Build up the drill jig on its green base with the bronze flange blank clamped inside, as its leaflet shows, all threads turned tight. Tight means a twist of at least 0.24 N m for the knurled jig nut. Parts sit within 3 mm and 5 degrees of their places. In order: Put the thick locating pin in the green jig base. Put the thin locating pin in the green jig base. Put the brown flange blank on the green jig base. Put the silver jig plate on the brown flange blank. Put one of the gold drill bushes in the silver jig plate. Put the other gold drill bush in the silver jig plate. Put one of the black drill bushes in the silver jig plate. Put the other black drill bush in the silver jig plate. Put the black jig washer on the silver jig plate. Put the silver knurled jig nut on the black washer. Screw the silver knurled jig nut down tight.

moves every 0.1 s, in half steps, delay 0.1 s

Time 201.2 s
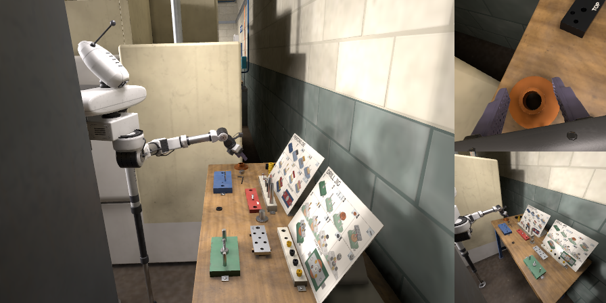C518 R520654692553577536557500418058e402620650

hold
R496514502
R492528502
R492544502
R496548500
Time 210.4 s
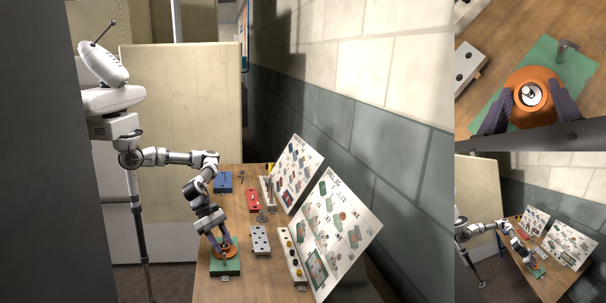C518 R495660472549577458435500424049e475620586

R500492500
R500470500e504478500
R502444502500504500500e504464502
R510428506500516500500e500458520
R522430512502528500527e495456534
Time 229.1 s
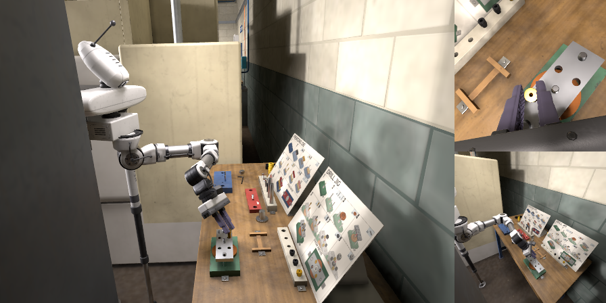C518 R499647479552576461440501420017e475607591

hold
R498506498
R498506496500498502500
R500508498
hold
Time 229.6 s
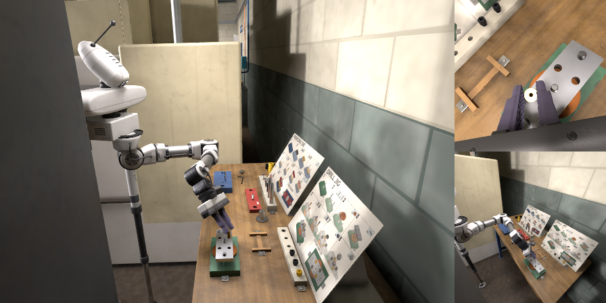C518 R498647480552576462440501420017e475607591

hold
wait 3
R500506500500498502500
R502508500
R504508502
hold
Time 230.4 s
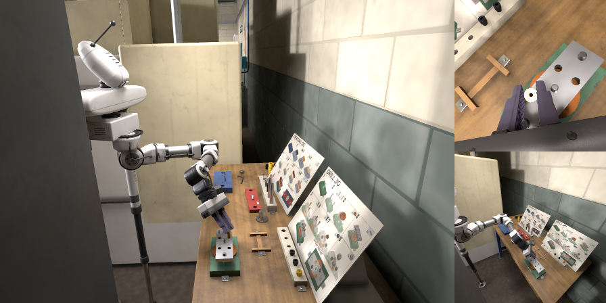C518 R498647480552576461441500419017e475608592

R506508502502500500500
R508508500
R510508500
hold
R508508498
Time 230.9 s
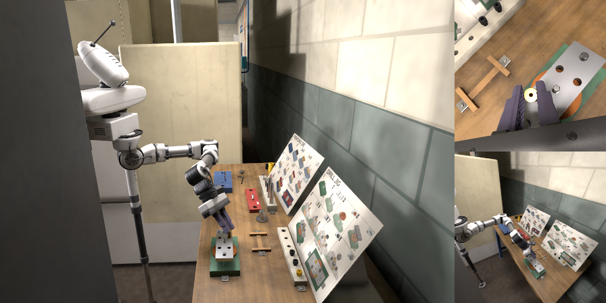C518 R499647480552577462440500420017e475608592

hold
R504508498
R502508498
R500508496
R500508496
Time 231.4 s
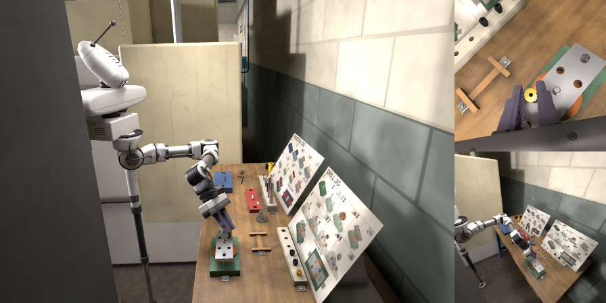C518 R499647479552576462441500419017e475608591

R498508496
R496508496
R494508496
R492508496
R490508496
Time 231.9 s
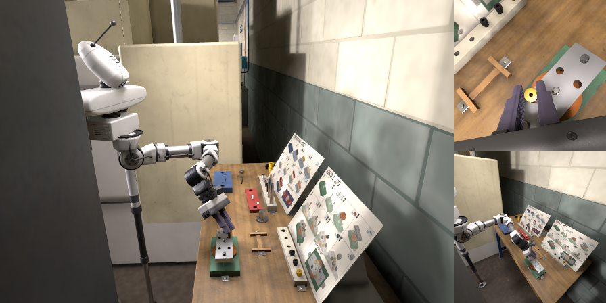C518 R499647479553576463441501419017e475607591

R492508498
hold
R498506498
R500504498498500502500
R500504498
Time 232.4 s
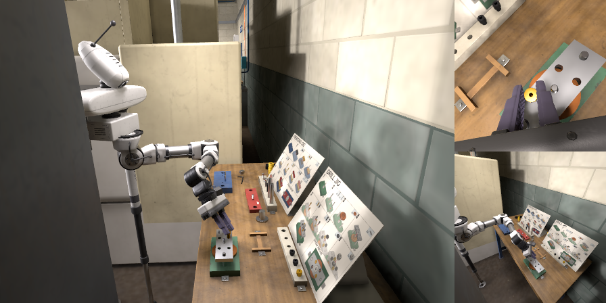C518 R498648479552577463441501419017e475608591

R498504498500498500500
R500504500
R500504500
R500506500500500500500
R500506500
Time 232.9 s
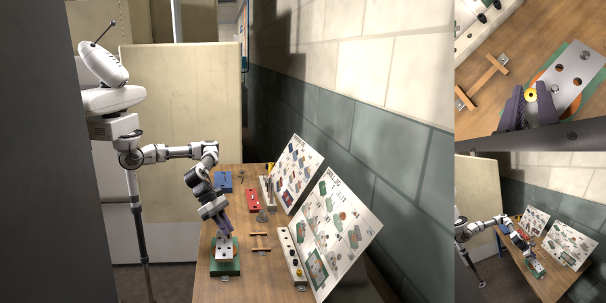C518 R499649479553577463442501419017e475608590

R500506500
R500506500
R500508500
R500508500
R500508500502500498500
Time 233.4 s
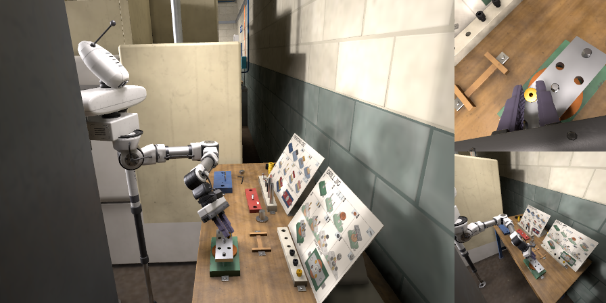C518 R499651479553577464442501419017e475609590

R500506500
R500506500500500500500
R500508500
R500508500
R500508500
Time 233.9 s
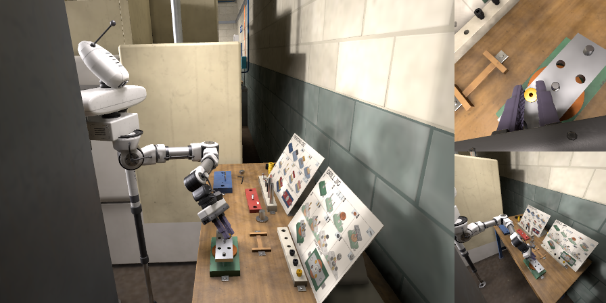C518 R499653479553576464442502419017e475610590

R500508500
R500510500
hold
hold
R500508500
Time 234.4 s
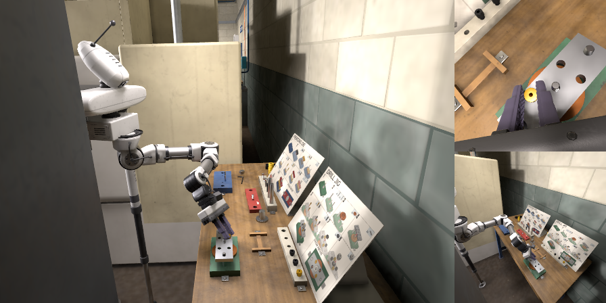C518 R499653479554576463442502418017e475610590

R500508500500500500500
hold
R500500500
hold
hold
hold
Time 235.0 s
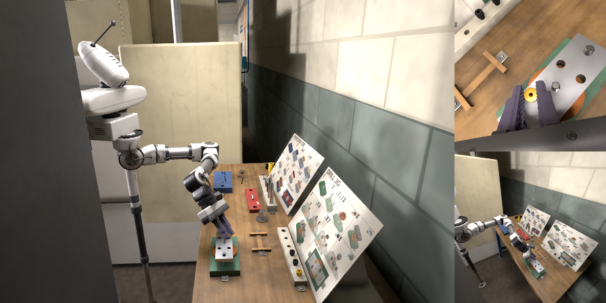C518 R499653479554576463442502418017e475610590

hold
R500500500500500500510
R500500500500500500508
hold
hold
hold
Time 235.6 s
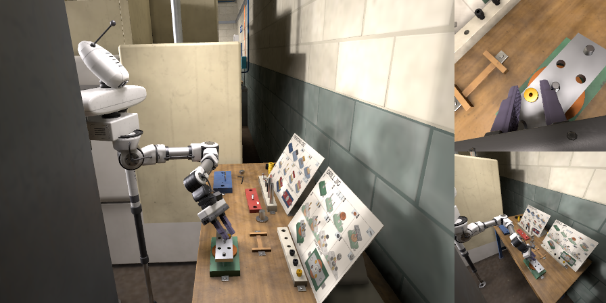C518 R499653479554576463442502418026e475610590

R500484500
R502462500
R510452494
R520458486500500500507
R544474471
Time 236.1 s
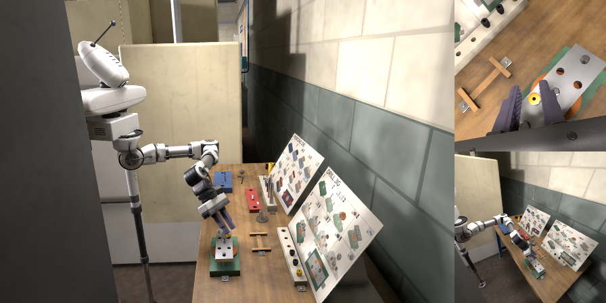C518 R500645478554576463442502418025e476606589

R567486455
R581496443
R587500439
R589500437498502500500
R591502439
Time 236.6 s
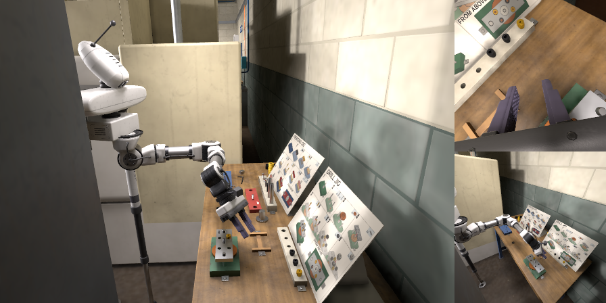C518 R520643465553576463442501419032e479605575

R591502439
R591504439
R589504437
R589508439
R583516443
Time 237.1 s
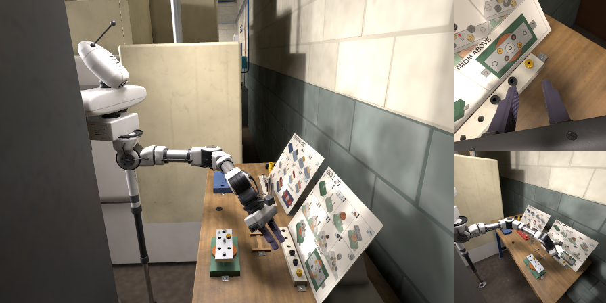C518 R541643451553576462441500419032e480606560

R573524451
R551530465
R528530480498502498500
R510520494
hold
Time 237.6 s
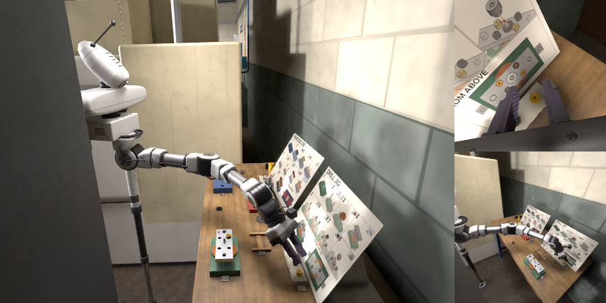C518 R555649442553575461441500419032e477609542

R500502500
hold
hold
R500516498
R500532498
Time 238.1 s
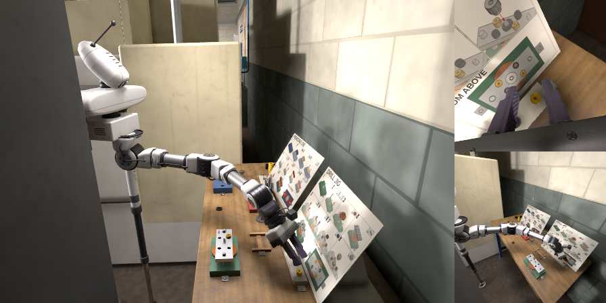C518 R555650441553575461441500419032e477610542

R498546498
R500546498
R498536500
R500522500
hold
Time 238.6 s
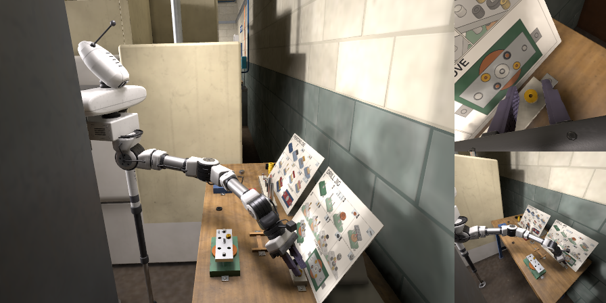C518 R554659441553575461441500419032e477614541

R500504500
hold
R500502500502500500468
hold
hold
hold
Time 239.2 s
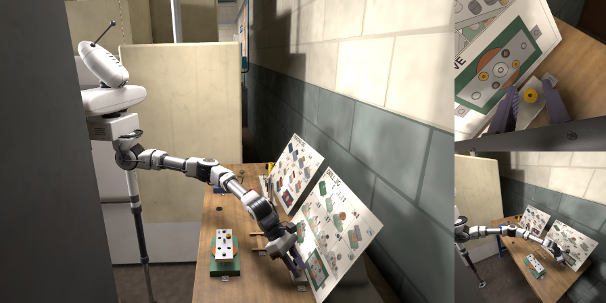C518 R555660441553575461441500419032e476614541

hold
hold
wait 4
R500474500
R498448500
R490428504
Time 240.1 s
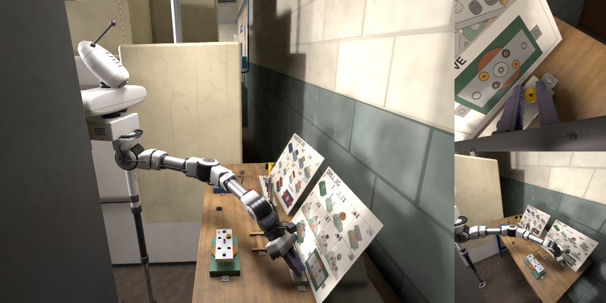C518 R555659441553575461441500419017e476614541

R474430510500502500500
R446440519498504500500
R420452529498506500500
R401468536500506500500
R393480538500508502500
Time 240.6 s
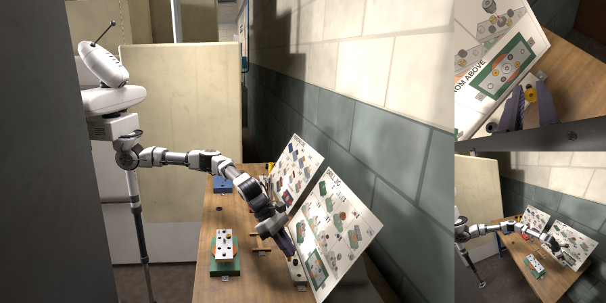C518 R542642446553575459438500421017e479606556

R389492540500508502500
R389498540500506502500
R389500540500506502500
R389500540500506502500
R389500540500506502500e495494548
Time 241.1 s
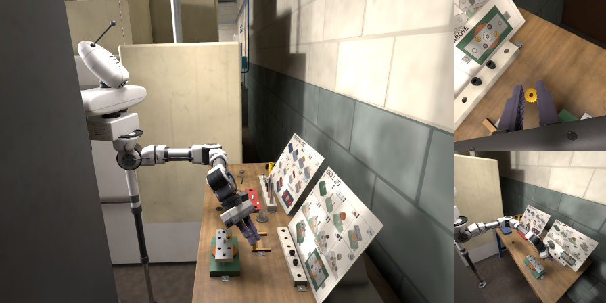C518 R514641456550575456434500425017e479606572

R391500538500506500500
R407502532500506500500
R430506525
R462518513502502502500
R486526504
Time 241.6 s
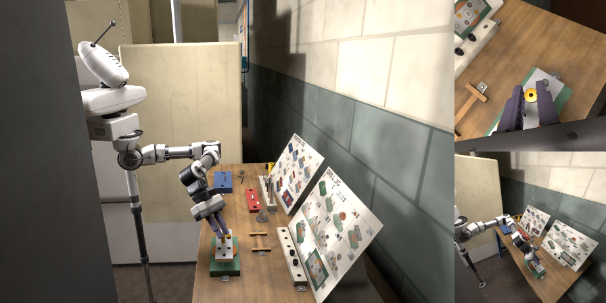C518 R491642464548575454431500428017e478606579

R498520500
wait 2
R500500500
hold
R500502500
R498506500
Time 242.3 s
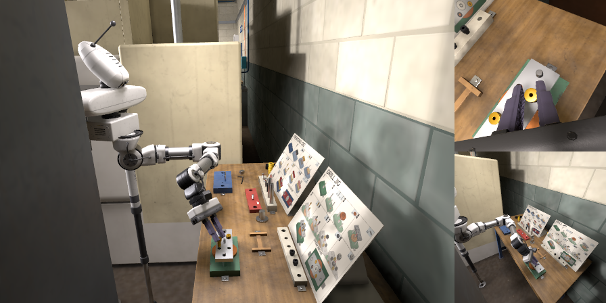C518 R491645464547575455431500428017e478607579

R498508498
R500510498
R500510500
R500512500
R500512500
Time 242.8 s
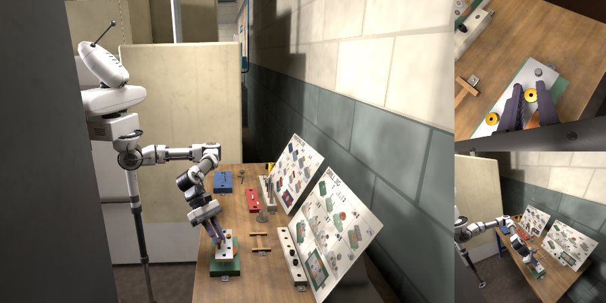C518 R490647464548575454431500428017e478608579

R500512500
R500512500
R500512500
R500512500
R500510500
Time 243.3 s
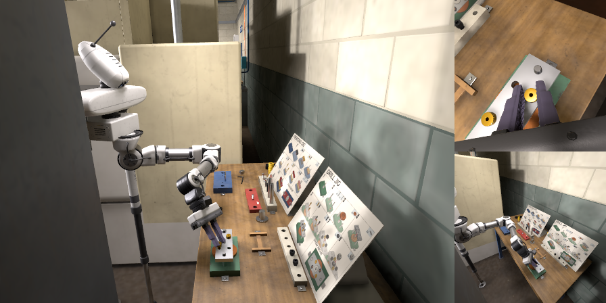C518 R490650464548575455431500428017e478610579

R500510500
R498512500
R498510500
hold
hold
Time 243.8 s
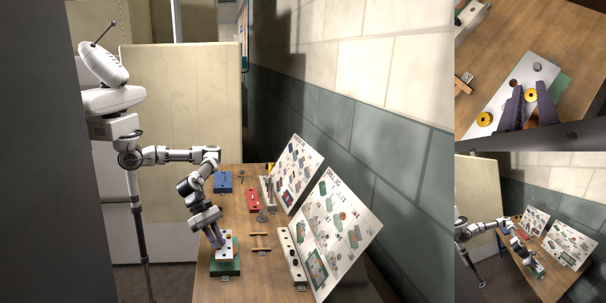C518 R490652464548575454431500428017e478611579

R500504500500502500510
R500504500500502500508
hold
hold
hold
hold
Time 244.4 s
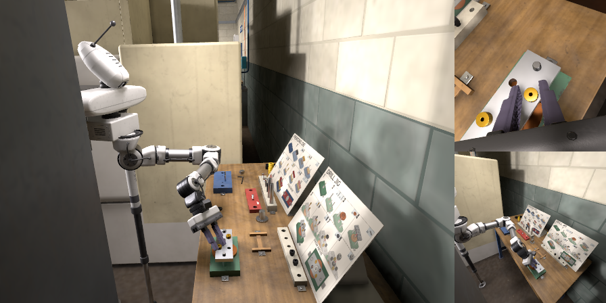C518 R490653464548575454430500428025e478612580

R500486500
R500464500
R510450500500498500500
R526452500500496502500
R556468501500492502507
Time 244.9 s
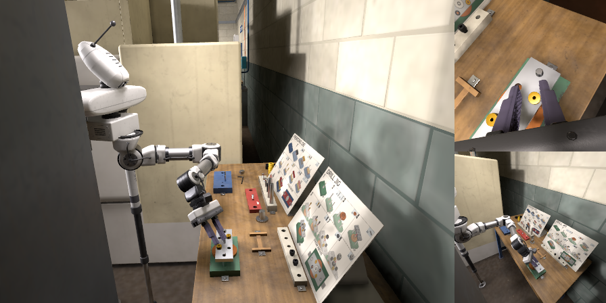C518 R492645464548575455431500427025e478607579

R588482503500490500500
R608494504502490500500
R616498506502488500500
R618502504502488500500
R618502504500488500500
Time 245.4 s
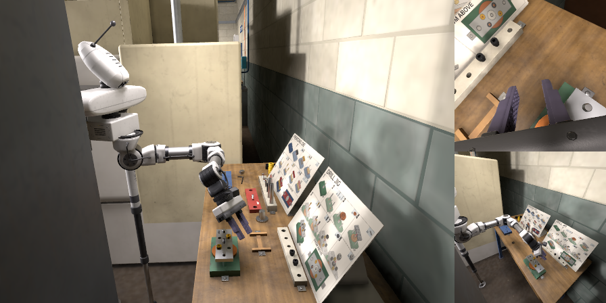C518 R518642465551576460438500421032e478606577

R616504504500488502500
R618504504500488500500
R612510504502488500500
R604520504502488500500
R580530503500490500500
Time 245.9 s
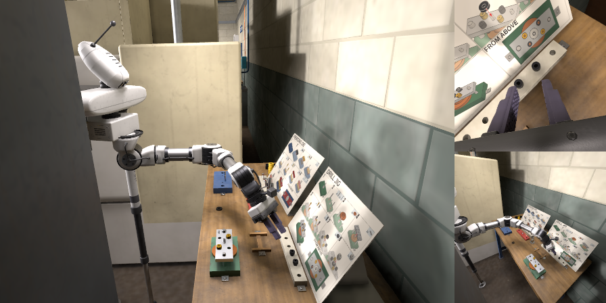C518 R547644466554577466447500415032e479607568

R550534501
R522526500500498498500
hold
hold
hold
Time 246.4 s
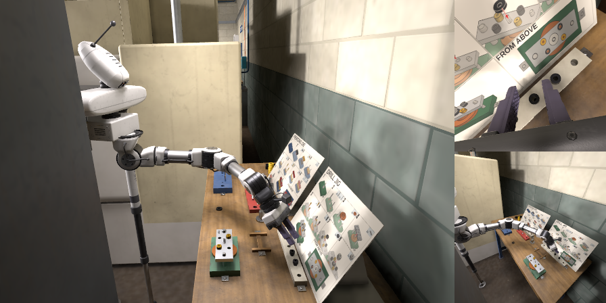C518 R554648466555577467449500414032e480609565

R500518502
R500534502
R500546502
R500546500
R498538500
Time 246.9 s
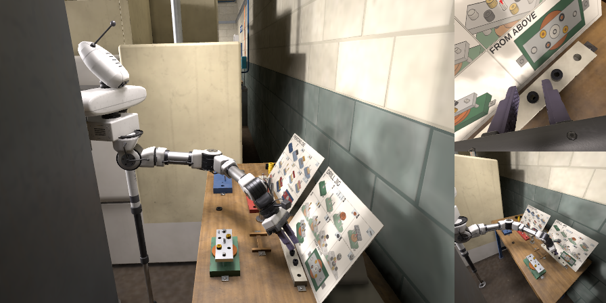C518 R554655467555577467449500414032e479612565

R500524500
R500510500
hold
hold
R500500500500498500468
hold
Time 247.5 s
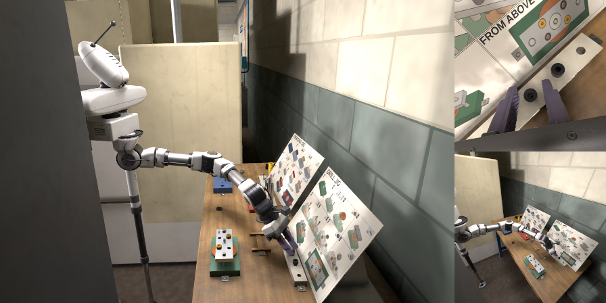C518 R554660466555577467449500414032e479615565

hold
hold
hold
hold
hold
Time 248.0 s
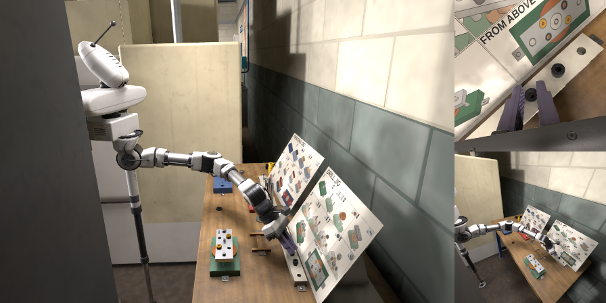C518 R554660466556577468450500413017e479615565

hold
R500476500
R498450500
R490426502
R476422506e502454518
R450428511
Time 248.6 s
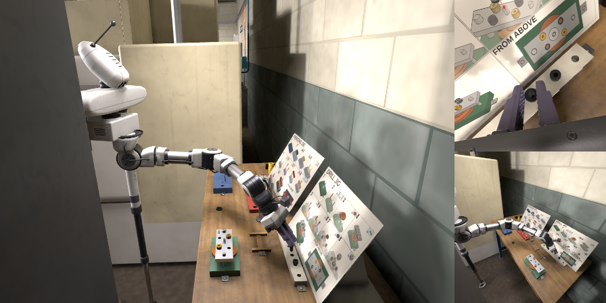C518 R552647467556576468450500413017e479608567

R422440515
R402458520
R394472522
R388484522
R386490522
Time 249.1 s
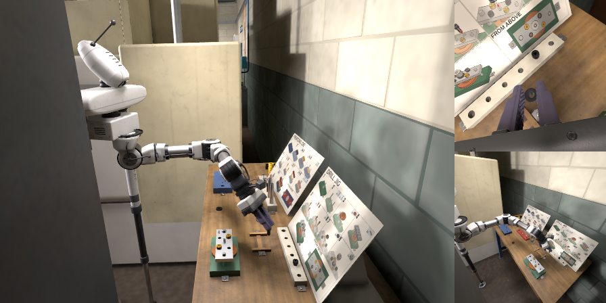C518 R528637472556576468450500414017e478602579

R386494522500498502500
R388498522
R388502522
R390506522
R410516519
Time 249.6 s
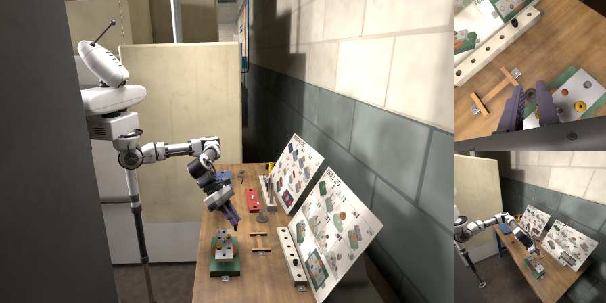C518 R499637478556577468450500413017e477601585

R434528513500500500500e500506504
R464536505e500512502
R484534502e502512500
R496524500
hold
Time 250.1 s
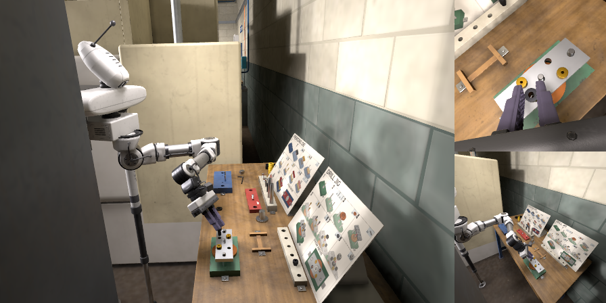C518 R490645479556577468451500413017e477603586

hold
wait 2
R500502500
R502506500
R502510500
R502510500
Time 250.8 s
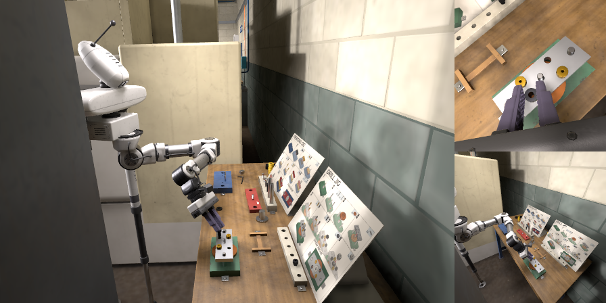C518 R491645479556577468451500413017e477604586

R500510500
R498512500
R498514500
R500518500
R502500498
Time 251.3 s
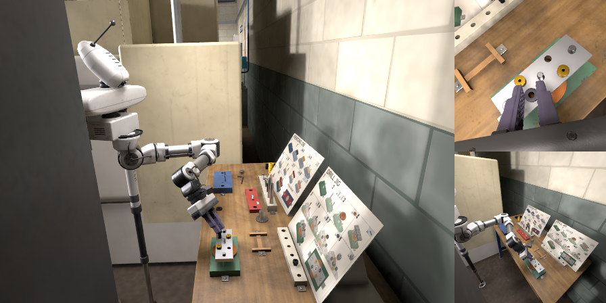C518 R490647480557576468451500413017e477605586

hold
hold
hold
hold
hold
R500498502502500502500
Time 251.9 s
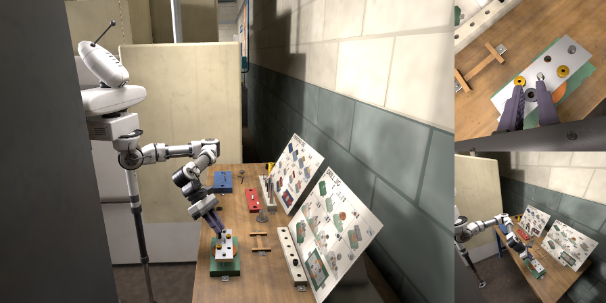C518 R491647479556577468450500413017e477605586

R498494502502500506500
R498496500504500508500
R498498500506500508500
R500500500504500506500
R500502502
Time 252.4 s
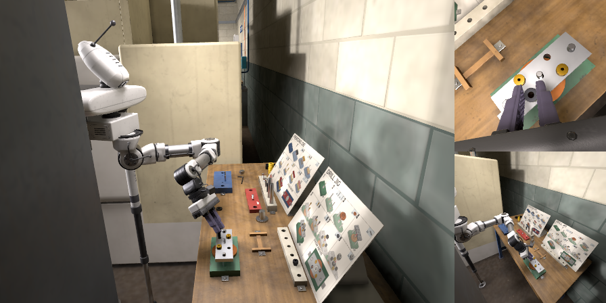C518 R490646479552581471450500413017e477604585

hold
hold
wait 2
R500502500
R500504498
R500504498
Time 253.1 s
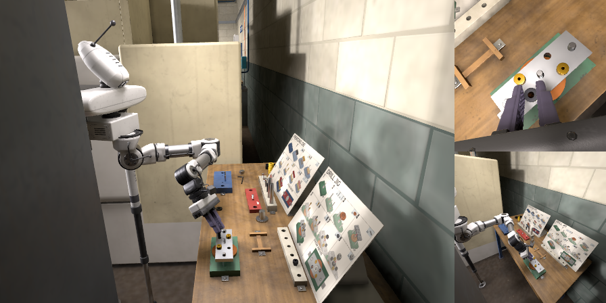C518 R490647480551581471450500413017e477604585

R500504500
R500506500
R500506500
R500508500
R498510500
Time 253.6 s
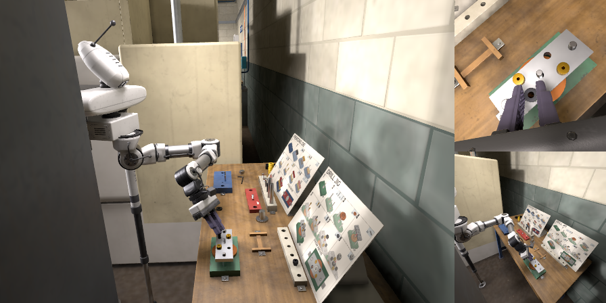C518 R490648479551581471451500413017e477605585

R498512500
R498512500
R498514500
R498514500
R498512500
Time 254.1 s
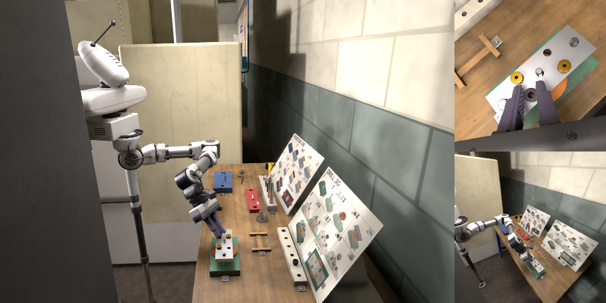C518 R490651479551581471451500413017e477607585

R498510500
hold
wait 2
R500500500500500500510
R500500500500500500508
hold
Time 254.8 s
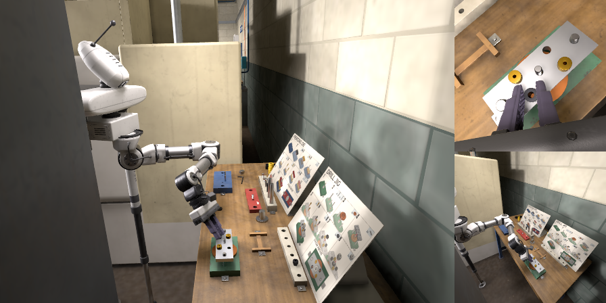C518 R490653479551581471451500413017e477607585

hold
hold
hold
R500496500
R500476500
R504458500
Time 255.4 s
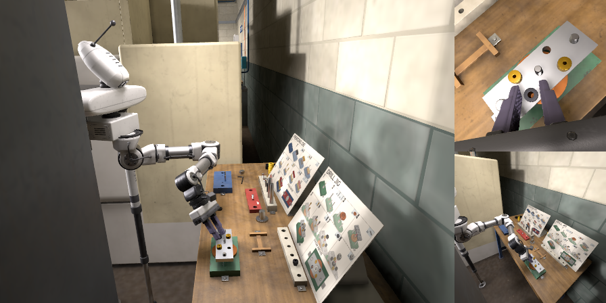C518 R490652479551581471451500413025e477607585

R514452494
R532462489500500500507
R560476477500502498500
R583488467498502496500
R597496460498504496500
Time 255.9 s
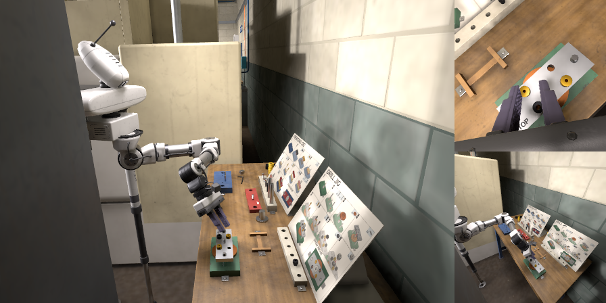C518 R496643477551581471450500413025e477603583

R601500460
R603502460498504496500
R603502460
R603502458496502496500
R603502458496502496500
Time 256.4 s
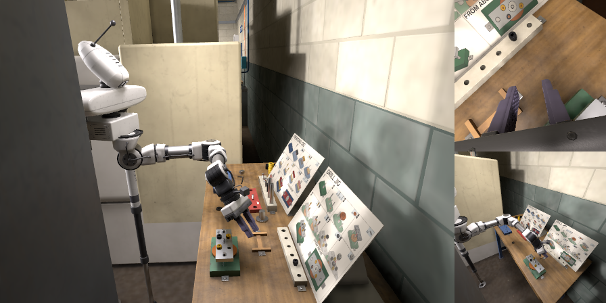C518 R522642467553579468448500415032e479604575

R603504460498504494500
R601506460498504494500
R593516464
R579526469498502496500
R550532479
